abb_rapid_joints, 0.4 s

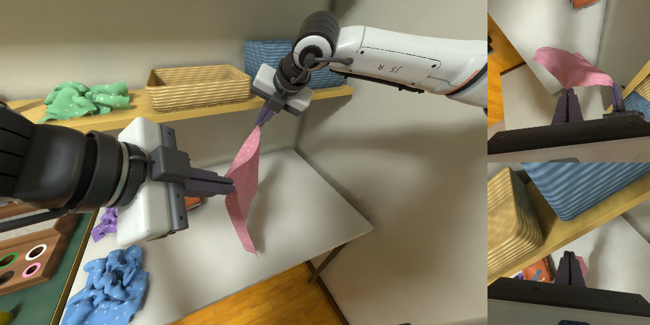R joints 112 43 -94 102 -101 72 91, 598 -164 1153, 60 12 -79, -36 -84 -40, 2. L joints 111 41 -84 138 -100 58 -165, 359 -27 1148, 40 -61 -69, 89 10 44, 3. Torso joints 399. Base. Head -12 40. Camera 153 -17 1378, 75 -16 -64, -21 -98 0
T_ROB_R: MoveAbsJ [111.8,43.1,-94.0,101.5,-100.9,72.3,91.4], vmax, fine, tool0;
T_ROB_R: g_MoveTo 2.0;
T_ROB_L: MoveAbsJ [110.5,40.9,-84.2,138.1,-100.2,57.9,-165.2], vmax, fine, tool0;
T_ROB_L: g_MoveTo 2.7;
Set_torso [398.9];
Set_base [0.0,0.0,0.0];
Set_head [-11.9,40.1];

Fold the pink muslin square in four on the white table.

T_ROB_R: MoveAbsJ [111.4,39.8,-94.5,101.6,-103.5,70.9,84.9], vmax, fine, tool0;
T_ROB_R: g_MoveTo 2.2;
T_ROB_L: MoveAbsJ [106.5,41.1,-83.8,139.5,-103.1,51.7,-168.0], vmax, fine, tool0;
T_ROB_L: g_MoveTo 5.1;
Set_base [0.1,0.0,0.0];
